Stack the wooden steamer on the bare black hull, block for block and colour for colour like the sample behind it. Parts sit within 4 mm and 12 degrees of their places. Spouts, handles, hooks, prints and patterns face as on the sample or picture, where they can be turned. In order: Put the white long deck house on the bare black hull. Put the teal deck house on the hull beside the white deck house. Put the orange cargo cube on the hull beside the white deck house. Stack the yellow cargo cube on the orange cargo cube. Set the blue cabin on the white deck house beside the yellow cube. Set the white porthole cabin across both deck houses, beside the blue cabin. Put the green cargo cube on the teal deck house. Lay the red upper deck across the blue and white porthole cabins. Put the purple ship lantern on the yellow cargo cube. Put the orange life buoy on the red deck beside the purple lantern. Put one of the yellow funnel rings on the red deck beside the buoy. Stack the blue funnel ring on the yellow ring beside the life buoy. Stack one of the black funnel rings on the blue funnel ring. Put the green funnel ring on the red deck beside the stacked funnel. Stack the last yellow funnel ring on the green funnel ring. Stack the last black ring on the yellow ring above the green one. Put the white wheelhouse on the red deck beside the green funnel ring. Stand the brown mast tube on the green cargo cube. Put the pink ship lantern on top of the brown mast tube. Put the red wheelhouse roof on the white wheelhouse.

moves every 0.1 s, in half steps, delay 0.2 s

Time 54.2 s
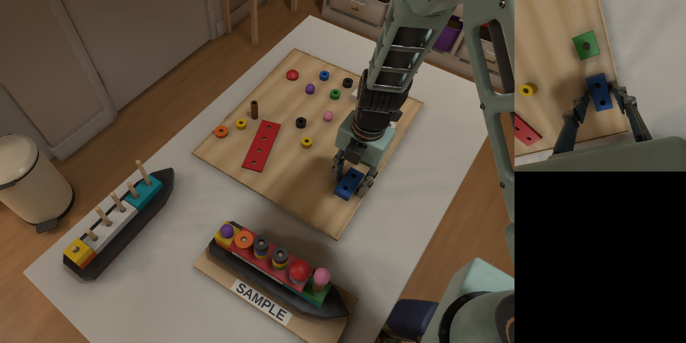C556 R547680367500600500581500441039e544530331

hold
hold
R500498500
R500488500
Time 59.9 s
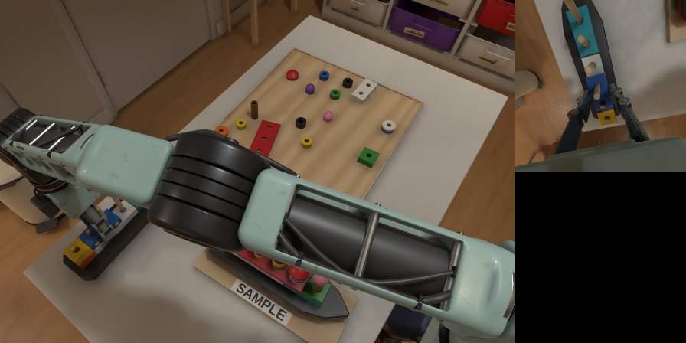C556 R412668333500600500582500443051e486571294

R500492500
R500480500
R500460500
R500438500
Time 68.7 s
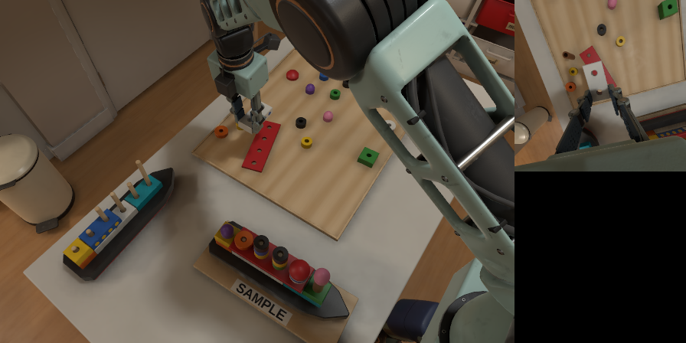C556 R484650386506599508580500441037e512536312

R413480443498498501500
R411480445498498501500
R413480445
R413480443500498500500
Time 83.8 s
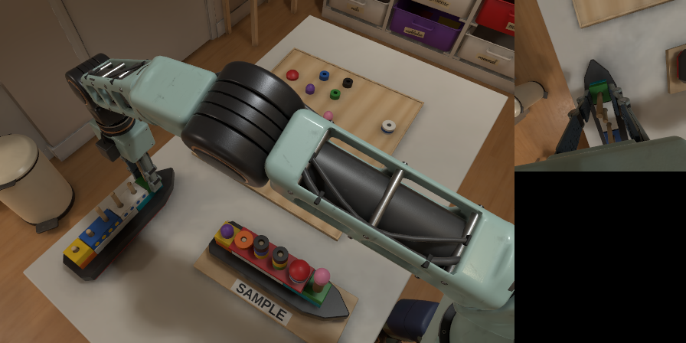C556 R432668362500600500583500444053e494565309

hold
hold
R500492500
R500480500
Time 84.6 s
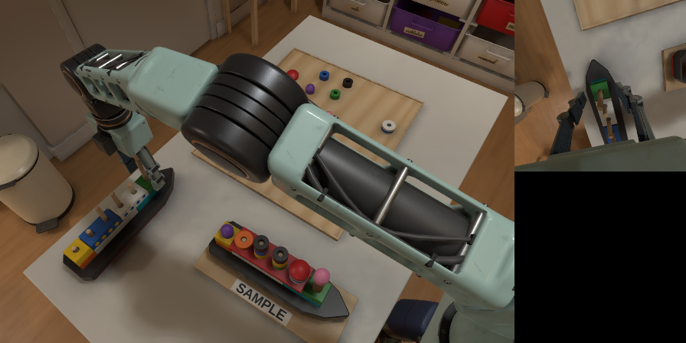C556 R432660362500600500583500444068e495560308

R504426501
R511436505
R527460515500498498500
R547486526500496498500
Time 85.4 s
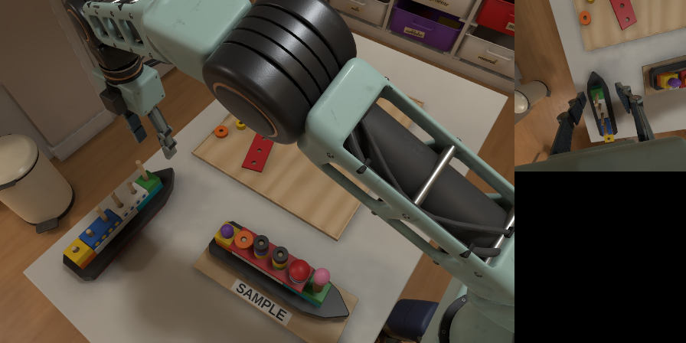C556 R447644370500600500586500448068e503546310

R587534548500488500500e525490525
R587536548500488500500
R589536549500488498500
R589536549500488500500
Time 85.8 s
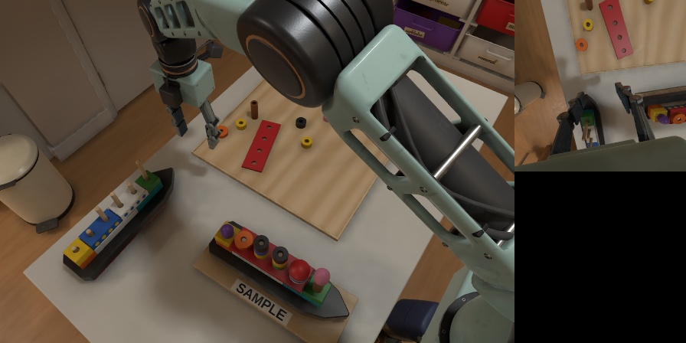C556 R467652381500600500590500457068e510543316

R589538549500488500500
R587538548500488500500
R576542542500490500500
R564550534500494498500
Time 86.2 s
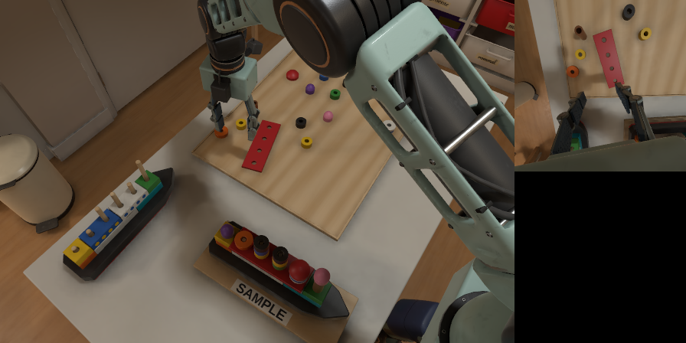C556 R486661392500600500594500466068e517544325

R540548522
R520538511
R507524504
R502510500
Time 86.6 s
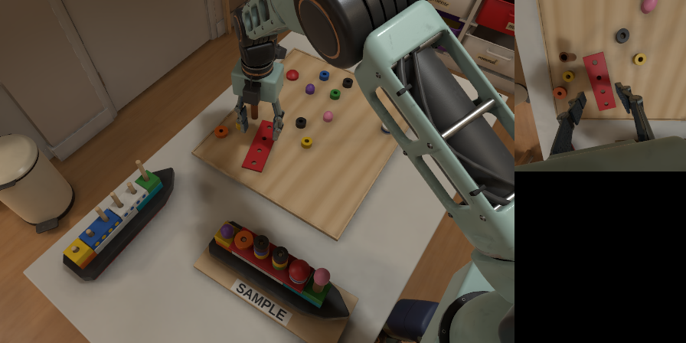C556 R496671397500600500595500468068e520549331

hold
hold
hold
R500510500
R500522498
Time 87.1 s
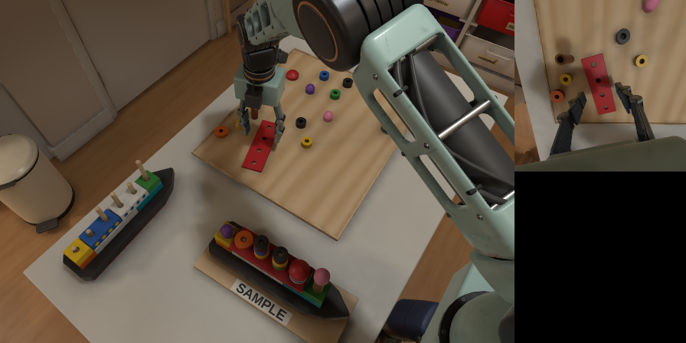C556 R496672397500600500595500468068e520550332

R500532498
R500534500
R500532500500502500500
R500522500
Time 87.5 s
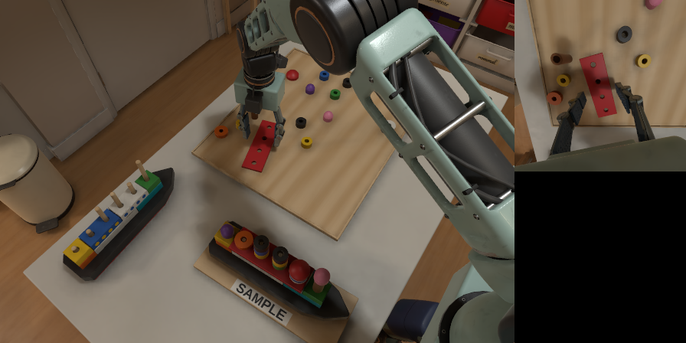C556 R496678397501600500595499468068e519553333

R500512498
hold
hold
hold
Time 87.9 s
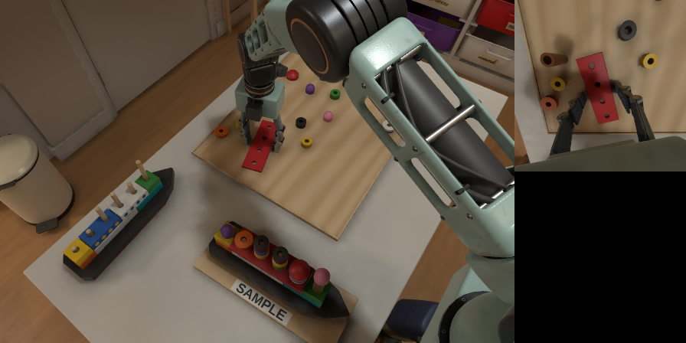C556 R496681397501600500594499467068e519555334

R500500500500500500470
hold
hold
hold
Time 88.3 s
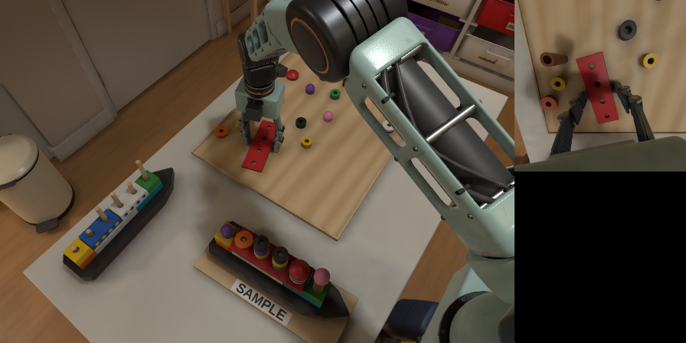C556 R496681397500600500594500467052e519555334

hold
hold
R500498500
R500486500
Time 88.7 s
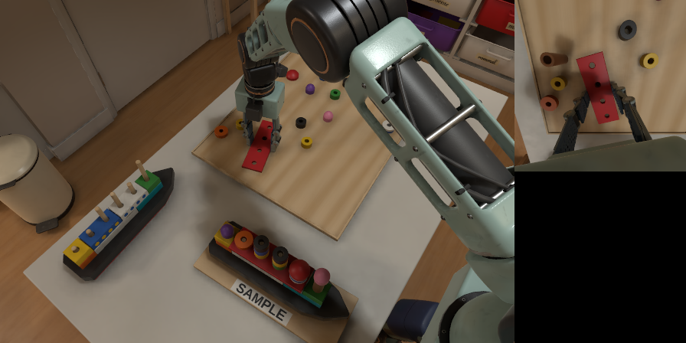C556 R496681397500600500594500467050e519555334

R500470500
R495450497
R487436493500502500500
R472436481500504500500
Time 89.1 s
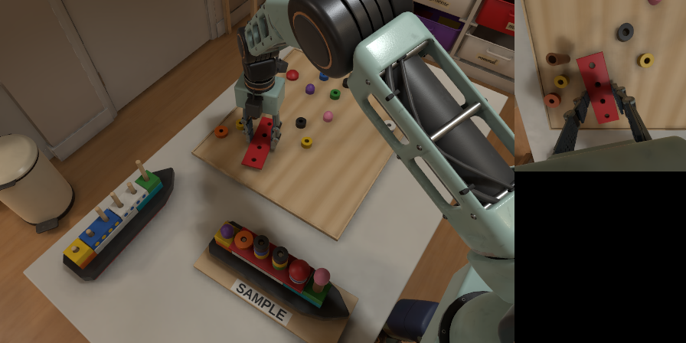C556 R496675397500600500594500467050e519551332

R454444468500504500500
R437450456500506500500
R426450449500508500500
R421454443498508500500
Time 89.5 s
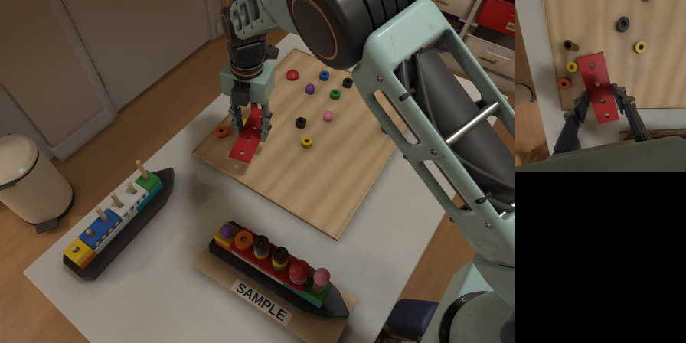C556 R484661389500600500593500463050e517543324

R419458443498508500500
R419458445500510500500
R417456442500510500500
R419458443500508500500
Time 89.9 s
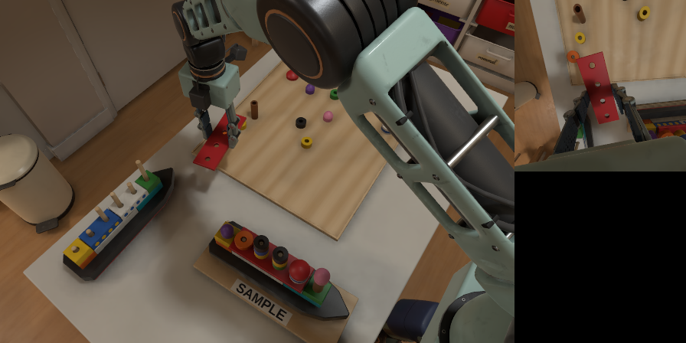C556 R467651376500600500590500456050e511539313

R417462442500508500500
R417472442500508500500
R414480440500508500500
R412490439500510502500
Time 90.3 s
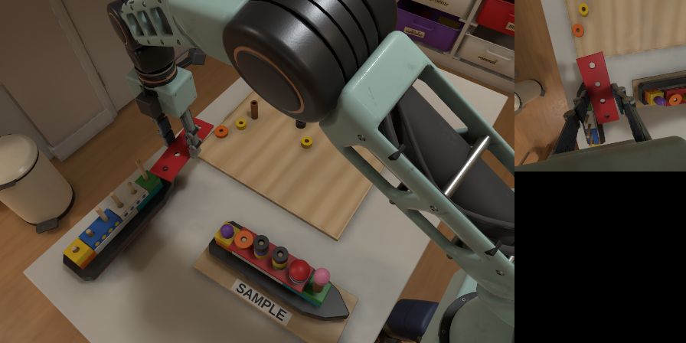C556 R451644365501600500587500452050e505540305

R414494440500510502500
R414500440500508502500
R417504442500506500500
R424514448500506500500
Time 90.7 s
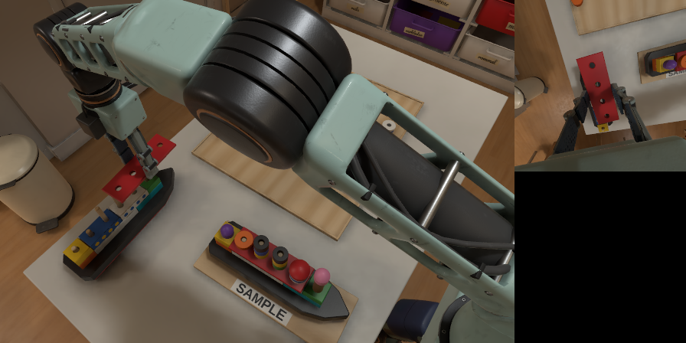C556 R432642351500600500584500446050e497546299

R440522458
R463526474
R481526487
R493516496
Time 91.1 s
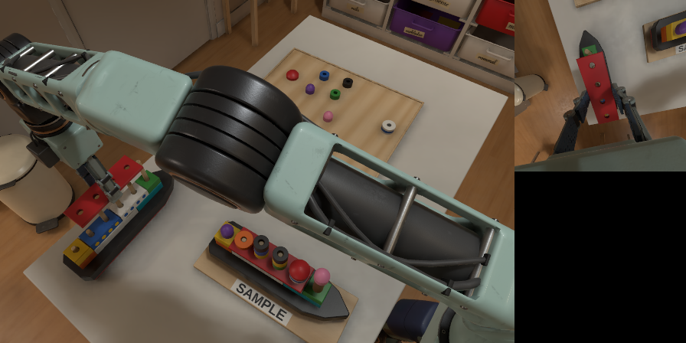C556 R419646342501600500582499443050e491557297

R498504500500500502500
hold
hold
R500508500
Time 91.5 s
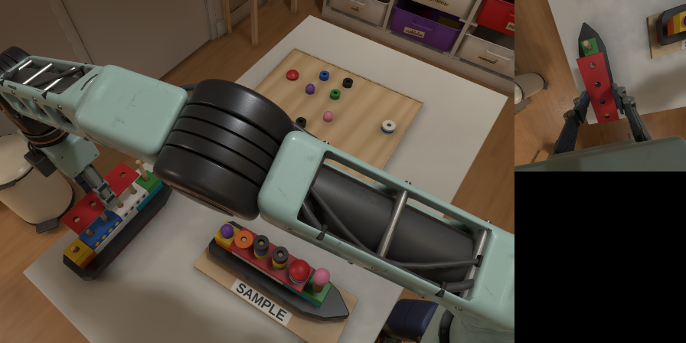C556 R418648341500600500582500443050e491558297

R500516500
R500520500
R500522500
R502528500
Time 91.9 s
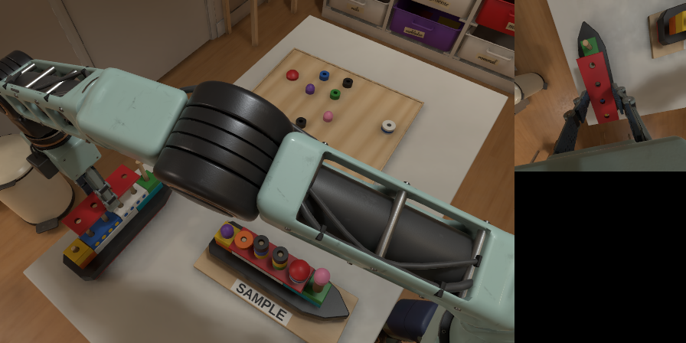C556 R418652341500600500582500443050e490560297

R502536500
R500540500
R500540500
R500534500
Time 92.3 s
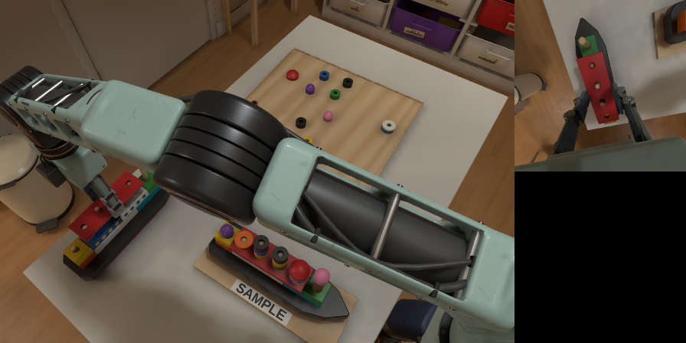C556 R418660341500600500582500443050e489563297

R500524500
R500512500
hold
hold
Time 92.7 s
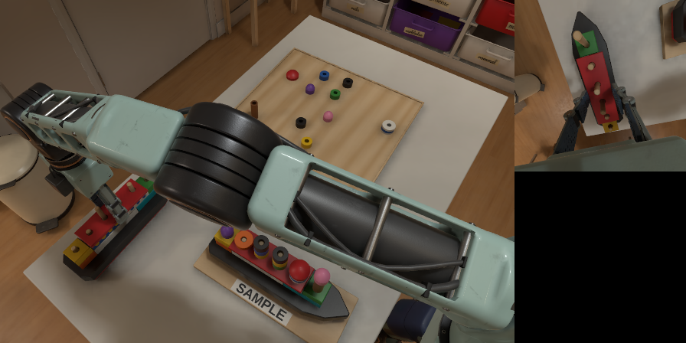C556 R418664341500600500582500443050e489566298

R500500500500500500513
hold
hold
hold
R500492500
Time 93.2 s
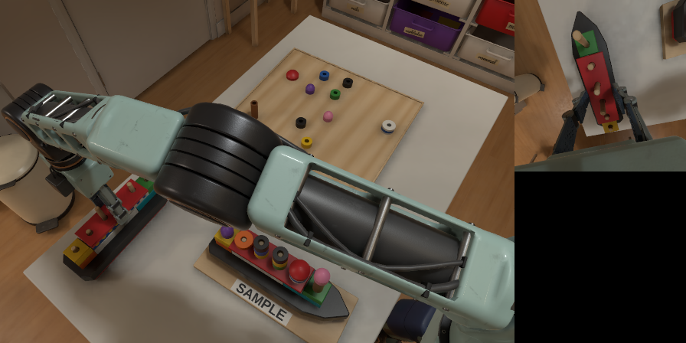C556 R418664341500600500582500443064e489566298

R500480500
R500460500
R500440500
R503430503
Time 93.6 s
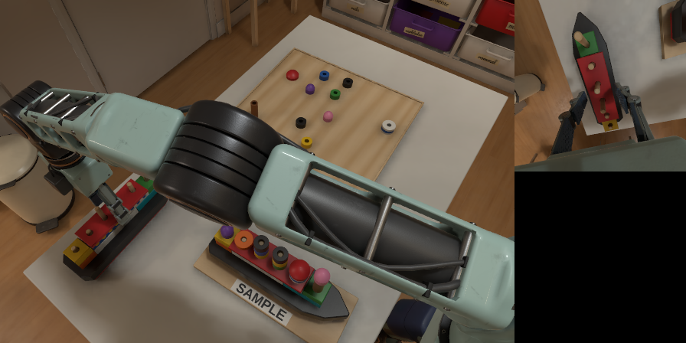C556 R418661341500600500582500443064e489563297

R510432509
R527446525
R549464545500500498500
R568480560502498499500
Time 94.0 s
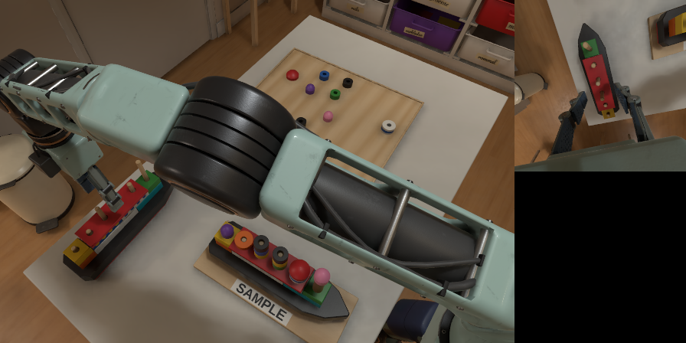C556 R421645344500600500582500443064e492555297

R576490568502496499500
R579496571503496497500
R580500575503496497500
R579504571505496497500
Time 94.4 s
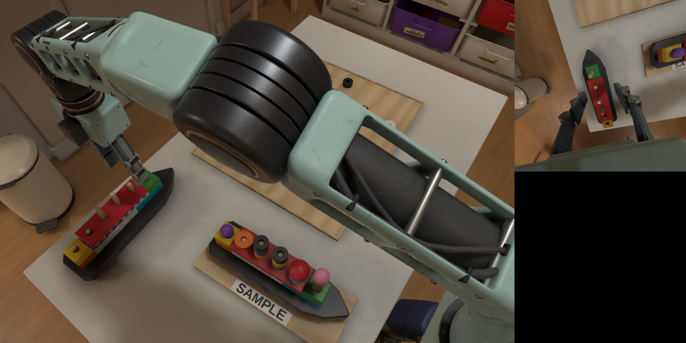C556 R437642358501600502584500445064e499546302

R581510574505496497500
R579516571505496497500
R579520571505496497500
R579520571505496497500e515504531
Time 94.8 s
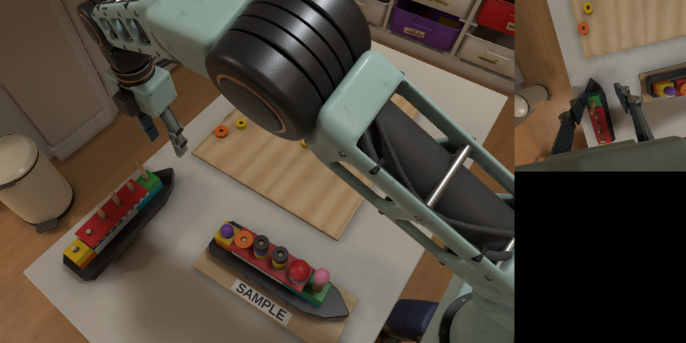C556 R452644372502600505585500448064e505542308

R581518574503496497500
R579518573503496497500
R579518573505496497500
R579520571505496497500
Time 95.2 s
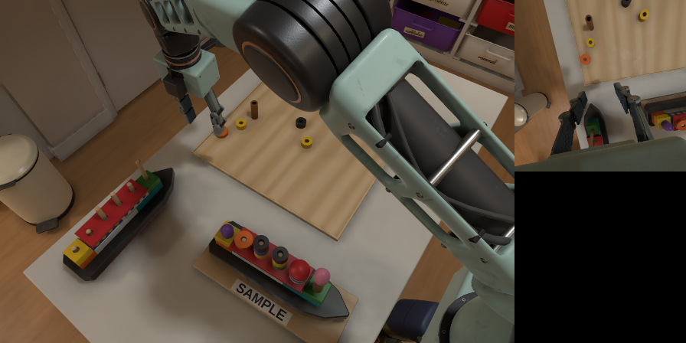C556 R470648389504600507587500450064e510543316

R580520569505496497500
R579518573505496497500
R579518573505496497500
R581520574505496497500
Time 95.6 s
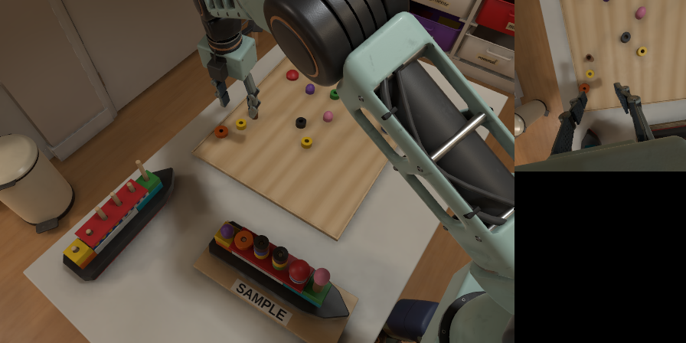C556 R487653405506599511588500453064e516546326

R581518574507496498500
R579518571507496498500
R579520573504496499500
R579520573504496499500
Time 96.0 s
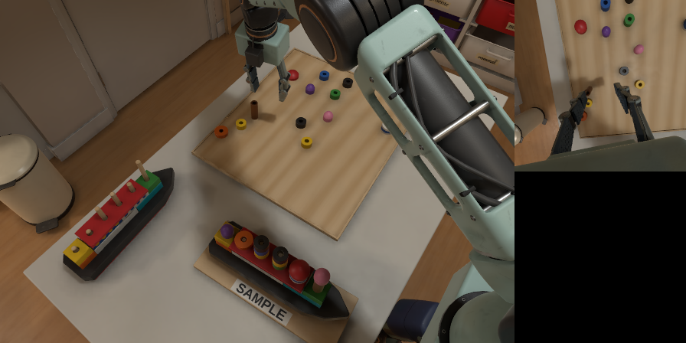C556 R505657421507599515590500456064e524552336

R581522574
R572528565504498499500
R559538554
R538540536
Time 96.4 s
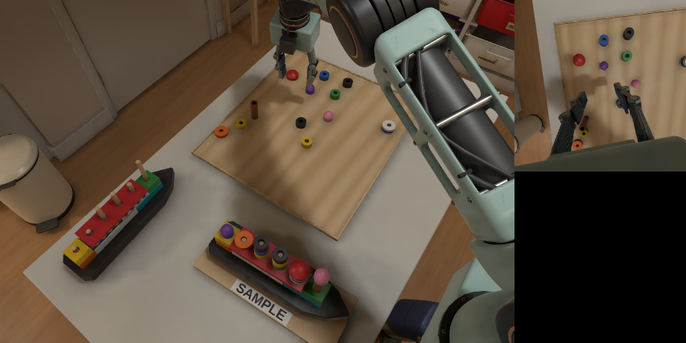C556 R523661437508598517591500458064e534563346

R520538519
R506526508
hold
hold
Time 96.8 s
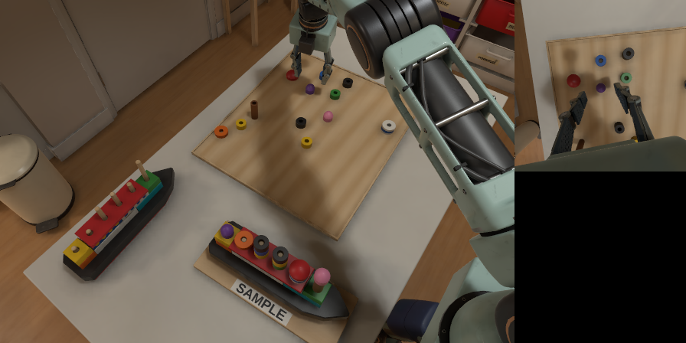C556 R530670444508598518591500459064e538571350

hold
hold
R500512500500500500478
R500524500
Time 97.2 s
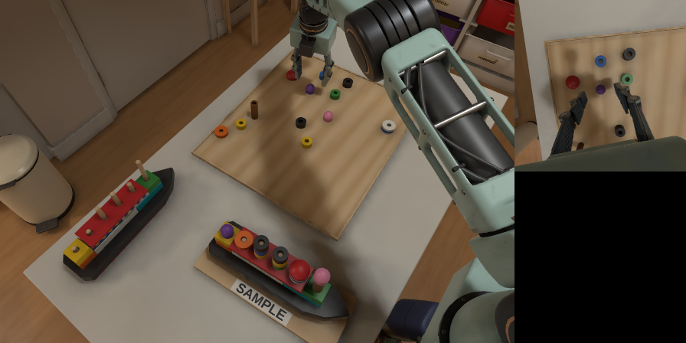C556 R530670444508598518591500458064e538571350

R500534500
R500536500
R500534500
R500524502
